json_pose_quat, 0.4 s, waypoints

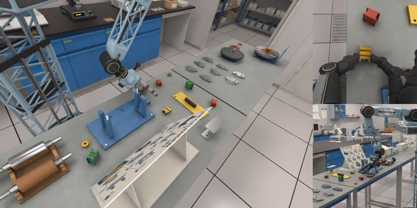R 514 130 24, 40 45 -80, 77 -64 3, 23, tips 0 -24 175, 30 122 159, 0 21 177, -30 120 161. Camera 700 -562 626, -8 70 -71, 97 20 9
{"arm": {"position": [0.514, 0.130, 0.024], "rotation": [0.123, -0.855, -0.408, -0.295], "gripper": 0.023, "thumb": [0.000, -0.024, 0.175], "index": [0.030, 0.122, 0.159], "middle": [0.000, 0.021, 0.177], "ring": [-0.030, 0.120, 0.161]}}

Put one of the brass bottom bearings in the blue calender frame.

{"arm": {"position": [0.513, 0.129, 0.028], "rotation": [0.120, -0.853, -0.412, -0.298], "gripper": 0.006, "thumb": [0.000, -0.005, 0.168], "index": [0.030, 0.109, 0.169], "middle": [0.000, -0.007, 0.165], "ring": [-0.030, 0.109, 0.170]}}
